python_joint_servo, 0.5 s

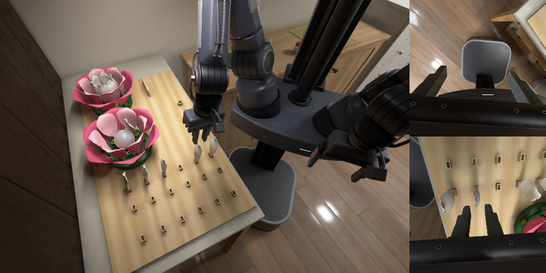R joints 15 7 9 135 -46 37 -19, 315 -276 153, 11 -9 -99, 74 -65 14, 22. L joints -32 14 -2 127 -22 51 45, 302 101 203, 0 0 -100, 0 -100 0, 100. Torso joints 570. Base. Camera 666 -121 684, -55 -22 -80, -39 92 2
right.servo_j([0.258, 0.127, 0.159, 2.363, -0.796, 0.648, -0.327])
right.gripper.move(0.022)
left.servo_j([-0.552, 0.248, -0.038, 2.220, -0.381, 0.891, 0.789])
left.gripper.move(0.100)
torso.move(0.570)
base.move(0.000, 0.000, 0.000)

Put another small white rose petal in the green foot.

right.servo_j([0.255, 0.264, 0.084, 2.383, -1.010, 0.520, -0.155])
